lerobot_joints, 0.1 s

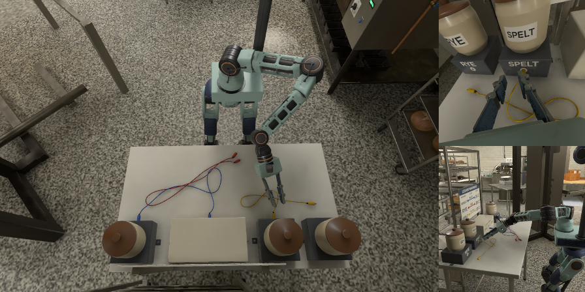R joints -70 75 -74 121 148 61 83, 646 177 94, 79 28 -54, 34 -94 0, 29. Torso joints 370. Base. Camera 883 -57 1092, -45 -1 -89, 1 100 -2
{"j1.pos": -70.3, "j2.pos": 75.4, "j3.pos": -74.5, "j4.pos": 121.1, "j5.pos": 148.0, "j6.pos": 60.8, "j7.pos": 83.0, "grip.pos": 21, "t1.pos": 370.3, "forward.pos": 0.0, "left.pos": 0.0, "turn_left.pos": 0.0}

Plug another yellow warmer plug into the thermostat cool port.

{"j1.pos": -65.7, "j2.pos": 76.0, "j3.pos": -74.4, "j4.pos": 118.8, "j5.pos": 145.6, "j6.pos": 70.9, "j7.pos": 78.0, "grip.pos": 21, "t1.pos": 370.5, "forward.pos": 0.2, "left.pos": 0.0, "turn_left.pos": 0.0}
